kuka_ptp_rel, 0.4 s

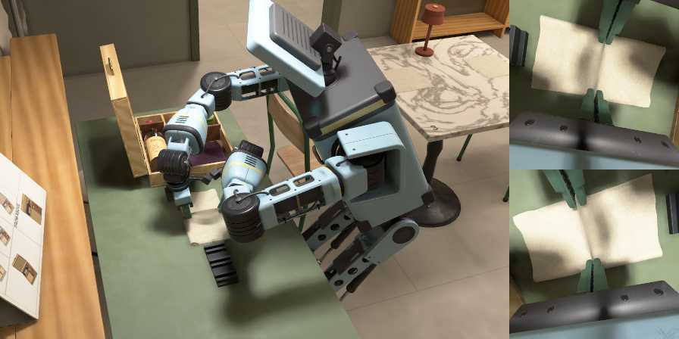R joints 114 -2 -102 63 -80 82 59, 514 50 21, -16 -2 -99, -11 99 0, 2. L joints 107 18 -100 123 53 -93 113, 406 37 23, 38 4 -93, 11 -99 0, 4. Torso joints 390. Base. Camera 545 1307 1192, -14 -77 -62, -99 15 3

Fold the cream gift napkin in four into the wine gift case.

R: PTP_REL {A1 3.86, A2 1.07, A3 2.32, A4 2.21, A5 2.13, A6 3.35, A7 1.10}
R: GRIP(0.0)
L: PTP_REL {A1 3.95, A2 -0.06, A3 4.33, A4 1.98, A5 6.13, A6 -2.98, A7 -0.13}
L: GRIP(6.5)
SET_torso({t1 -1.1})
